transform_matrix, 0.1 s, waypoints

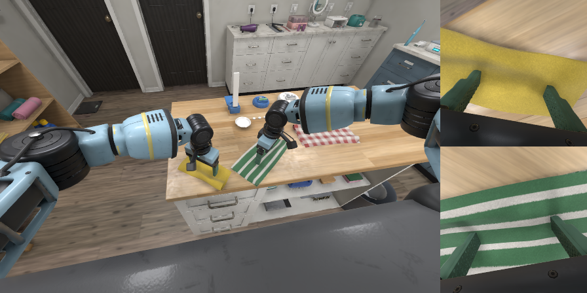R 508 -267 864, 0 0 -100, -65 76 0, 100. L 481 -8 865, 1 0 -100, 62 78 0, 89. Base. Head -10 50. Camera 146 -13 1386, 63 -11 -77, -17 -99 0
right matrix: -0.760 -0.650 0.004 0.508 -0.650 0.760 -0.002 -0.267 -0.002 -0.004 -1.000 0.864; gripper: 0.100
left matrix: -0.781 0.625 0.006 0.481 0.625 0.781 -0.002 -0.008 -0.007 0.002 -1.000 0.865; gripper: 0.089
base: 0.000 0.000 0.000
head: -0.173 0.872

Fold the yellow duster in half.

right matrix: -0.641 -0.767 0.003 0.505 -0.767 0.641 -0.010 -0.269 0.006 -0.008 -1.000 0.861
left matrix: -0.661 0.750 0.005 0.476 0.750 0.661 -0.002 -0.006 -0.005 0.002 -1.000 0.862
head: -0.163 0.879
